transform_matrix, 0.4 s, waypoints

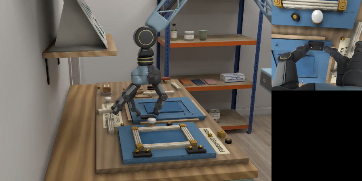R 697 129 65, -2 12 -99, 99 11 -1, 48, tips 0 -37 176, 30 122 159, 0 35 178, -30 124 157. Base. Camera 743 1292 507, 0 -95 -30, -100 1 -1
matrix: -0.108 0.994 -0.022 0.697 0.986 0.110 0.123 0.129 0.125 -0.008 -0.992 0.065; gripper: 0.048; thumb: 0.000 -0.037 0.176; index: 0.030 0.122 0.159; middle: 0.000 0.035 0.178; ring: -0.030 0.124 0.157
base: 0.000 0.000 0.000

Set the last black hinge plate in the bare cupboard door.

matrix: -0.106 0.994 -0.021 0.697 0.986 0.108 0.123 0.121 0.125 -0.008 -0.992 0.079; index: 0.030 0.125 0.157; ring: -0.030 0.125 0.157
